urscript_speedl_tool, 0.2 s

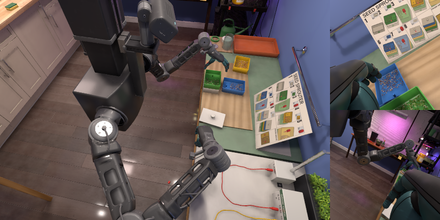R 134 772 396, -17 94 29, 9 -28 96, 20, tips 15 23 124, 15 71 125, 6 43 74, -10 40 67. L 325 846 941, 1 100 -9, -98 3 21, 96, tips 15 24 117, 21 -116 117, 4 -118 119, -13 -118 115. Base. Camera 1775, -1 81 59, 100 2 0

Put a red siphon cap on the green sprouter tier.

speedl(in_tool([0.081, -0.145, 0.131, 0.11, 0.21, -1.12]), a=5) # right
rq_move(203) # right
set_thumb([0.000, 0.000, 0.000]) # right
set_index([0.000, 0.000, 0.000]) # right
set_middle([0.000, 0.000, 0.000]) # right
set_ring([0.000, 0.000, -0.006]) # right
speedl(in_tool([0.000, 0.000, 0.000, 0.00, 0.00, 0.00]), a=5) # left
rq_move(0) # left
set_thumb([0.000, 0.000, 0.000]) # left
set_index([0.000, 0.000, 0.000]) # left
set_middle([0.000, 0.000, 0.000]) # left
set_ring([0.000, 0.000, 0.000]) # left
set_base([0.000, 0.000, 0.00])
